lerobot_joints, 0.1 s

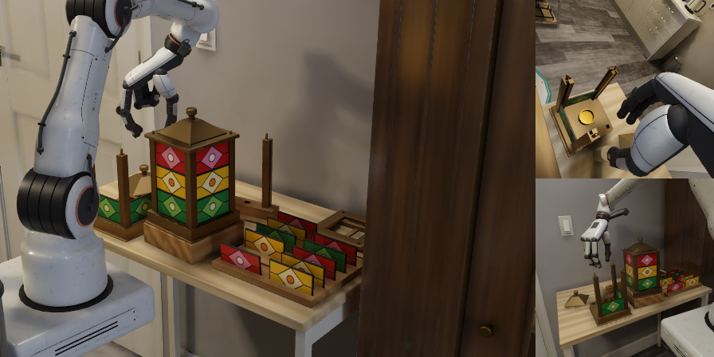R joints -23 23 84 -1 101 -143, 508 294 227, 5 -8 -100, -62 78 -10, 55, tips 21 28 176, 33 104 178, 9 104 178, -14 57 94, -30 56 84. Torso joints 477. Base. Camera -649 -1172 850, 68 63 -38, 69 -73 1
{"j1.pos": -22.6, "j2.pos": 22.6, "j3.pos": 83.9, "j4.pos": -1.2, "j5.pos": 101.5, "j6.pos": -143.3, "grip.pos": 40, "thumb_x.pos": 21.4, "thumb_y.pos": 28.1, "thumb_z.pos": 176.4, "index_x.pos": 33.4, "index_y.pos": 104.2, "index_z.pos": 178.3, "middle_x.pos": 9.2, "middle_y.pos": 104.5, "middle_z.pos": 177.7, "ring_x.pos": -14.4, "ring_y.pos": 57.0, "ring_z.pos": 94.0, "little_x.pos": -30.0, "little_y.pos": 55.8, "little_z.pos": 84.3, "t1.pos": 477.5, "forward.pos": 0.0, "left.pos": 0.0, "turn_left.pos": 0.0}

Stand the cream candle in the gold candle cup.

{"j1.pos": -22.1, "j2.pos": 33.6, "j3.pos": 74.7, "j4.pos": -3.0, "j5.pos": 108.0, "j6.pos": -155.0, "grip.pos": 40, "thumb_x.pos": 21.2, "thumb_y.pos": 28.9, "thumb_z.pos": 176.6, "index_x.pos": 33.4, "index_y.pos": 104.1, "index_z.pos": 178.3, "middle_x.pos": 9.1, "middle_y.pos": 104.5, "middle_z.pos": 177.7, "ring_x.pos": -14.2, "ring_y.pos": 56.8, "ring_z.pos": 93.6, "little_x.pos": -30.3, "little_y.pos": 56.1, "little_z.pos": 83.4, "t1.pos": 477.5, "forward.pos": 0.0, "left.pos": -0.1, "turn_left.pos": 0.0}
